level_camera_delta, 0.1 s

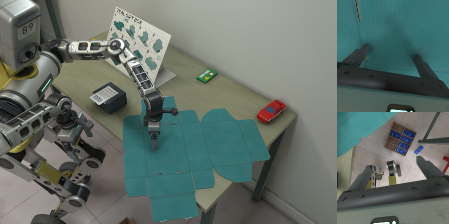R -309 866 689, 17 98 -3, -18 0 -98, 110. L -60 1023 872, 0 100 0, -2 0 -100, 110. Base. Camera 1818, 0 71 71, 100 1 0

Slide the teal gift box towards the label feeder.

R548509488499502495460 L501510506500509500501 B500500500
